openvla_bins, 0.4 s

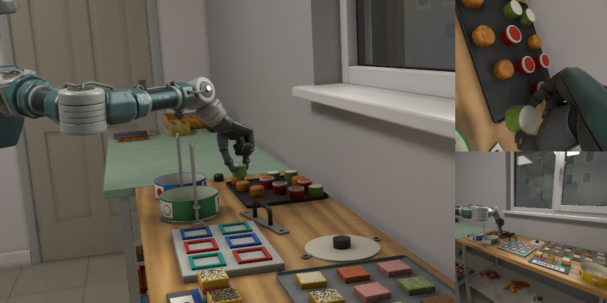R 30 37 1516, 22 97 -6, 70 -12 70, 20, tips 15 22 124, 15 69 125, 6 44 69, -10 41 61, -22 40 55. Base. Camera 1272, -7 -98 -18

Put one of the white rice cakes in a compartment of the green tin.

69 129 93 126 108 124 13 128 128 128 128 128 128 128 128 128 128 128 128 128 128 128 128 128 128
